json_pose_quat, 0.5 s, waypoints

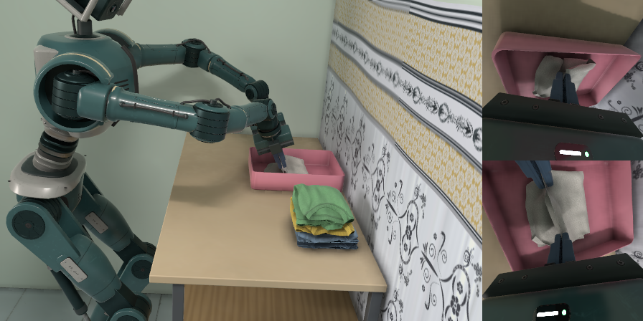R 589 72 66, 37 28 -88, 93 -5 37, 2. L 588 174 65, 36 -21 -91, 92 -5 38, 3. Base. Camera 341 -1385 646, 8 93 -37, 100 -6 6
{"right": {"position": [0.589, 0.072, 0.066], "rotation": [0.035, 0.686, 0.687, 0.238], "gripper": 0.002}, "left": {"position": [0.588, 0.174, 0.065], "rotation": [0.205, 0.721, 0.658, 0.065], "gripper": 0.003}, "base": [0.000, 0.000, 0.000]}

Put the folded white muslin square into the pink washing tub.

{"right": {"position": [0.582, 0.072, 0.061], "rotation": [0.026, 0.689, 0.687, 0.232], "gripper": 0.000}, "left": {"position": [0.582, 0.175, 0.060], "rotation": [0.199, 0.722, 0.660, 0.056], "gripper": 0.005}}
